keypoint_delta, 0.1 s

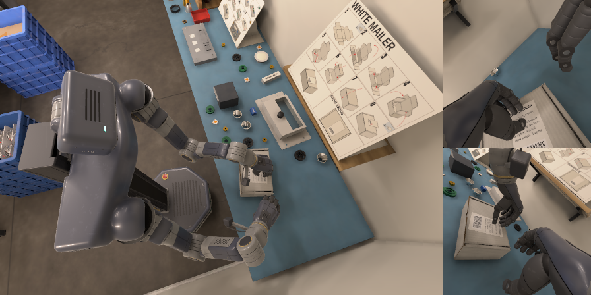R 145 865 90, 14 97 18, 50 -23 83, 62, tips 15 8 125, 21 85 126, 4 85 125, -12 86 121, -28 88 109. L 158 909 241, 2 100 -7, -100 2 -2, 13, tips 15 -33 124, 21 -61 125, 4 -60 125, -13 -61 121, -28 -63 109. Base. Camera 1824, -2 93 38, 100 2 0

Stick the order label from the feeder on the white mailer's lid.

R500500500497501497501499504t500500500i500500500m500500500r500501500l500500500 L525503500468494498476503498t500500500i500500500m500500500r500500500l500500500 B500500500
